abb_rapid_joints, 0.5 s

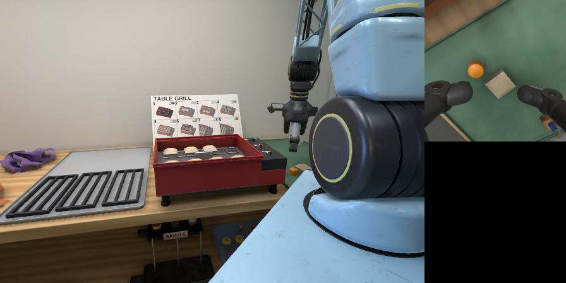R joints 50 18 -13 127 6 29 5, 304 -461 108, 3 -10 -99, 30 -95 11, 51, tips 0 -38 161, 30 124 157, 0 36 163, -30 124 158. Torso joints 456. Base. Camera 66 360 372, 57 -76 -30, -80 -60 0
MoveAbsJ [50.2,18.3,-12.8,127.4,6.1,28.8,5.0], vmax, fine, tool0;
g_MoveTo 50.7;
Set_thumb [0.0,-38.0,160.6];
Set_index [30.3,124.0,157.3];
Set_middle [0.0,36.1,163.0];
Set_ring [-30.3,123.5,158.1];
Set_torso [456.3];
Set_base [0.0,0.0,0.0];

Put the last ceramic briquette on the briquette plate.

MoveAbsJ [64.8,23.0,-2.2,124.5,4.7,29.6,-32.2], vmax, fine, tool0;
g_MoveTo 51.6;
Set_thumb [0.0,-38.5,160.8];
Set_index [30.3,124.3,157.1];
Set_middle [0.0,36.5,163.1];
Set_ring [-30.3,125.1,157.3];
